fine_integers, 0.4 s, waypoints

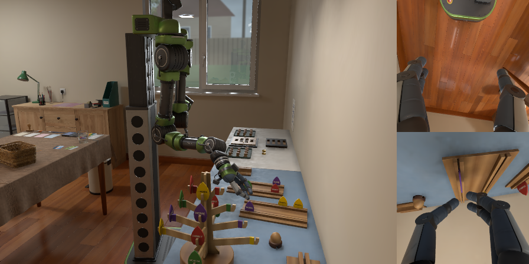R 412 -501 871, 66 -13 -74, 25 97 6, 14, tips 0 -16 145, 12 15 147, -12 15 146. L 16 422 887, 0 0 -100, -100 0 0, 126, tips 0 75 145, 12 -74 147, -12 -74 147. Base. Camera 273 -1616 1404, -5 97 -24, 100 5 0
41165,-50126,87130,3330,23808,-492,1355,0,-1599,14548,1151,1465,14654,-1152,1467,14632,1642,42207,88683,22204,-22202,-11,12610,0,7519,14543,1152,-7409,14653,-1151,-7409,14653,0,0,0

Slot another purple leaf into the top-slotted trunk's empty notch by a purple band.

41241,-50047,84105,3329,23808,-495,897,0,-1199,14548,1151,1065,14654,-1152,1067,14632,1637,42198,88684,22210,-22208,-18,12610,0,7519,14542,1152,-7410,14652,-1152,-7410,14652,-3,1,0
